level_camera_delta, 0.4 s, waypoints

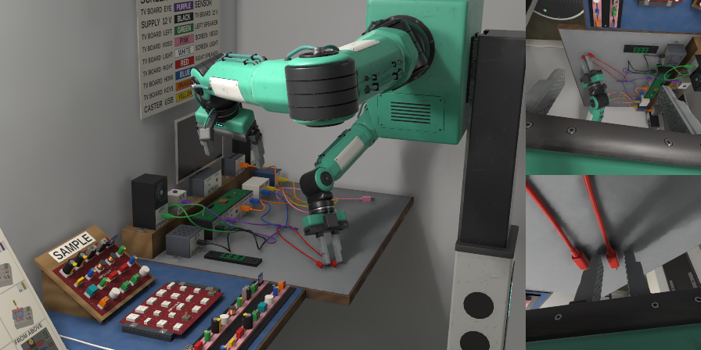R 192 785 1854, 20 86 -46, 92 -1 39, 26. L -55 414 1522, 15 86 49, -89 -10 45, 110. Base. Camera 803, 0 29 96, 100 -1 0

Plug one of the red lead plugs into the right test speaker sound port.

R500501500500500500474 L500500500 B500500500
